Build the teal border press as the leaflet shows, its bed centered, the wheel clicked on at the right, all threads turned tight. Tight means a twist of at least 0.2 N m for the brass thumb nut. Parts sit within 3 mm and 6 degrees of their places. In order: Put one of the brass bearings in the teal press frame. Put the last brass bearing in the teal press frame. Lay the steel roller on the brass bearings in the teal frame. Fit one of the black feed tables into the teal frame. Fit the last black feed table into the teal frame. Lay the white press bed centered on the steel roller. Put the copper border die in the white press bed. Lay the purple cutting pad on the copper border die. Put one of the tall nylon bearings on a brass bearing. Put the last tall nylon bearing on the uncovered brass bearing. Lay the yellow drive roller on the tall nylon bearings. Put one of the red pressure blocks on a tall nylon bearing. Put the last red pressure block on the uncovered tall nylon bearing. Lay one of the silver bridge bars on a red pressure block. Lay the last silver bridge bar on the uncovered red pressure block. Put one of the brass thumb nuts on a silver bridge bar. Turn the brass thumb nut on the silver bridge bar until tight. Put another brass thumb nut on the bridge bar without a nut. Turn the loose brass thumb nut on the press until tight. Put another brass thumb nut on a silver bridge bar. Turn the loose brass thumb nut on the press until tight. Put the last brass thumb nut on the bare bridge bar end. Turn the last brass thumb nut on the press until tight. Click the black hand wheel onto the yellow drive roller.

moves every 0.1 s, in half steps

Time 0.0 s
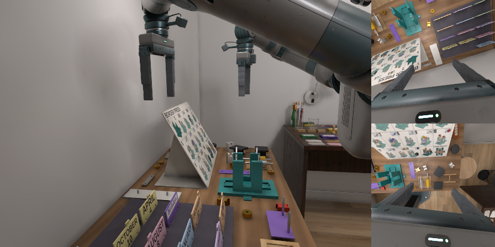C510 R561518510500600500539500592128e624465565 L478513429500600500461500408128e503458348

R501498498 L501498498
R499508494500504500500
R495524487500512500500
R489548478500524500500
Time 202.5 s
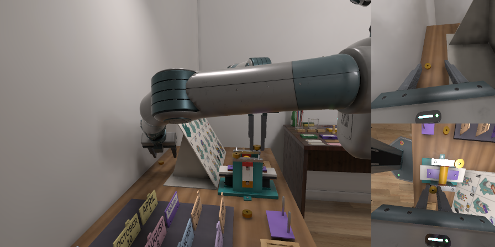C510 R556561445500600500404500528024e559496529 L472580498505565576600500493076e494508370

R503498500500626500500
R501498498500640500500e504486505
R501498498500644500500
R501498498500646500500
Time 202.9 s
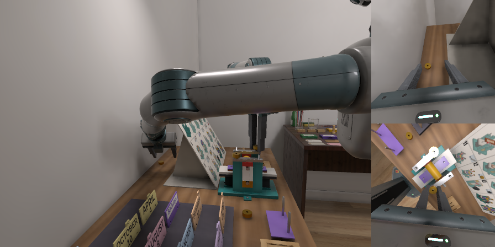C510 R556561445500600500448500585024e559494529 L472580498505565576600500493076e494508370

R503498500500646500500e505482503
R503498500500646500500
R503498500500646500500
R503498500500646500500
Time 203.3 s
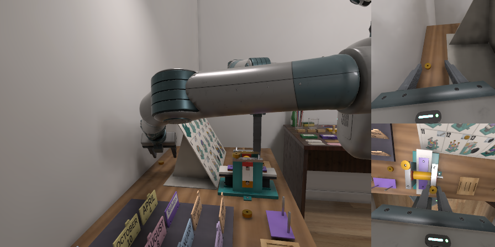C510 R556561445500600500537500593023e560491529 L472580498505565576600500493076e494508370

R503498500500646500500e505482503
R503498500500646500500
R503498500500646500500
R501498498500646500500e504480501
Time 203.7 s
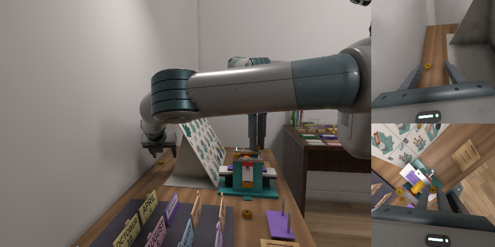C510 R556561445500600500593500536023e560488529 L472580498505565576600500493076e494508370

R501498498500646500500
R501498498500646500500
R501498498500646500500
R501498498500646500500e504482501
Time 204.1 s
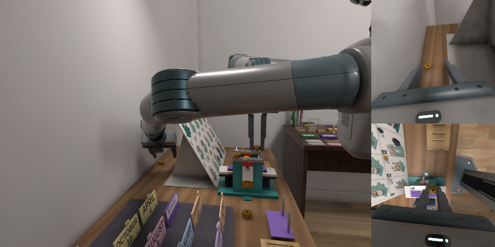C510 R556561445500600500590500457023e561485529 L472580498505565576600500493076e494508370

R501498498500646500500
R501498498500646500500
R501498498500646500500e504478498
R501498498500646500500
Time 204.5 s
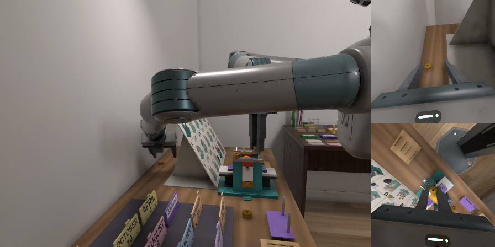C510 R556561445500600500529500404023e561481528 L472580498505565576600500493076e494508370

R501498498500646500500
R501498498500644500500e503480495
R501498498500644500500
R503498500500646500500
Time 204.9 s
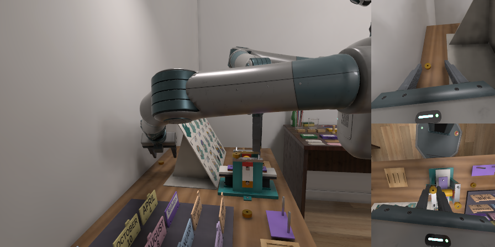C510 R556561445500600500460500408023e562477527 L472580498505565576600500493076e494508370

R503498500500646500500e505476496
R503498500500638500500
R503498500500600500500
R503498500500556500500
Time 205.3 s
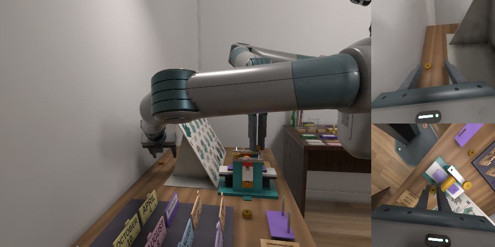C510 R556561445500600500406500465023e562473526 L472580498505565576600500493076e494508370

hold
hold
R503498500500502500500
hold
hold
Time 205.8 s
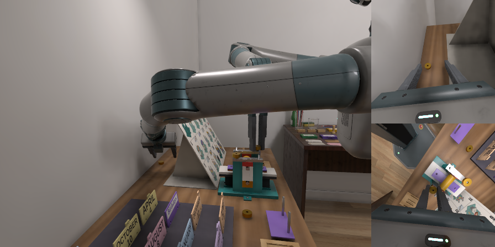C510 R556561445500600500404500470023e562473526 L472580498505565576600500493076e494508370

R503498500500454500510 L503498500
R501498498500408500507
R501498498500372500500e497526508
R501498498500358500500
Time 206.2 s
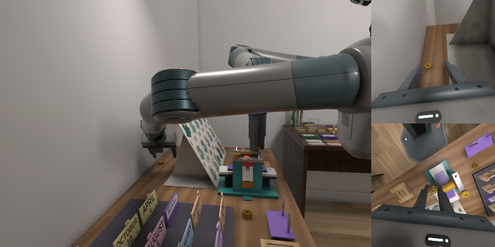C510 R556561445500600500429500429030e562475527 L472580498505565576600500493076e494508370

R502498501500354500500e499526509
R503498500500352500500
R503498500500352500500e499524509
R503498500500352500500
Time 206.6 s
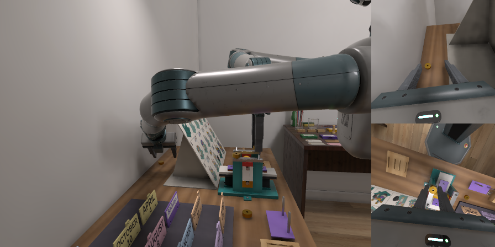C510 R556561445500600500494500400030e561479527 L472580498505565576600500493076e494508370

R501500498500352500500
R503500500500352500500e499526509
R501500498500352500500
R503498500500352500500
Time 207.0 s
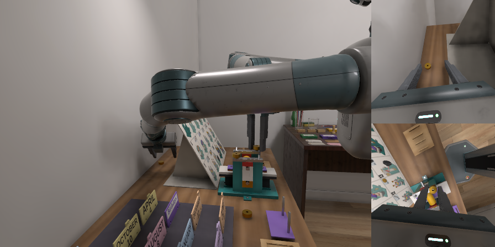C510 R556561445500600500577500436030e561482528 L472580498505565576600500493076e494508370

R503498500500352500500e500522507
R503498500498352499500
R503498500500354500500
R503498500500354500500
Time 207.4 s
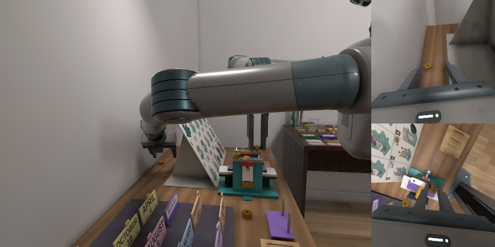C510 R556561445500600500599500514030e560486529 L472580498505565576600500493076e494508370

R503500500500352500500e498524503
R503500500500352500500
R502498501500352500500
R501498498500352500500e499518504
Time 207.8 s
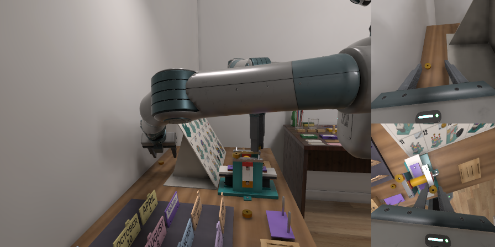C510 R557561445500600500556500583030e560490529 L472580498505565576600500493076e494508370

R501498498500352500500
R500498500500352500500
R503500500500352500500
R503500500500352500500e499520502
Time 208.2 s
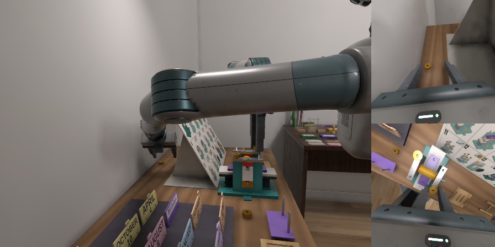C510 R556561445501600500476500597030e560493529 L472580498505565576600500493076e494508370

R503500500500352500500
R502498501502352501500
R501498498499354502500
R501498498499368502500e502512504
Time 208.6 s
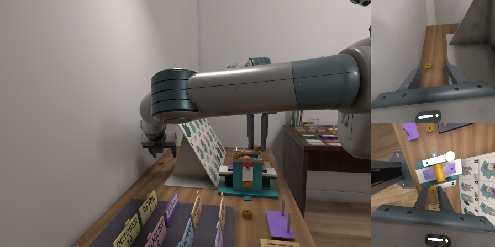C510 R556561445500600500412500548030e559496529 L472580498505565576600500493076e494508370

R503498500500446500500
R503498500502534501470
R503498500502604501500
R503498500500634500500
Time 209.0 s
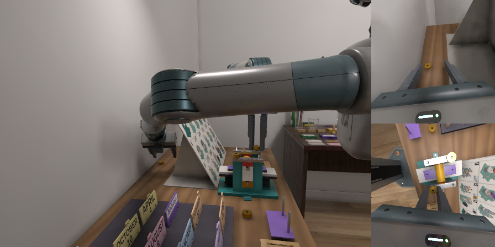C510 R556561445500600500415500553023e559495528 L472580498505565576600500493076e494508370

R503498500500644500500
R503498500500646500500e504486505
R503498500500648500500
R503498500500648500500
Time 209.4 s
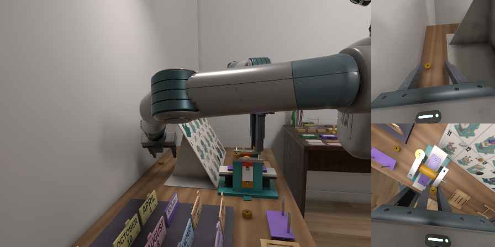C510 R556561445500600500491500600023e559493529 L472580498505565576600500493076e494508370

R503498500500648500500e505484503
R503498500500648500500
R503498500500648500500e507476505
R503498500500648500500
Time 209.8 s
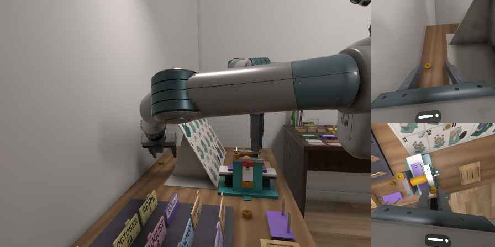C510 R556561445500600500567500574023e560490529 L472580498505565576600500493076e494508370

R503498500500648500500
R503498500500648500500
R501498498500648500500
R501498498500648500500e504480501
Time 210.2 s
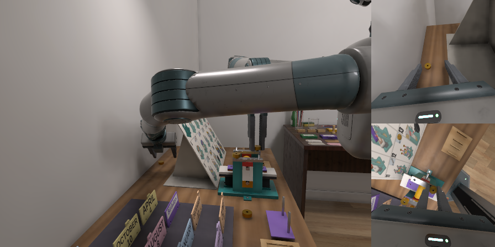C510 R556561445500600500600500500023e560487529 L472580498505565576600500493076e494508370

R501498498500648500500
R501498498500648500500
R501498498500648500500
R501498498500648500500e504478498
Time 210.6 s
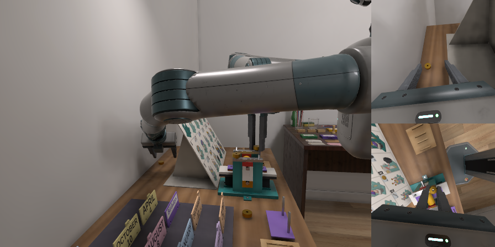C510 R556561445500600500567500426023e561483529 L472580498505565576600500493076e494508370

R501498498500648500500
R501498498500648500500
R501498498500648500500e504478498
R501498498500648500500
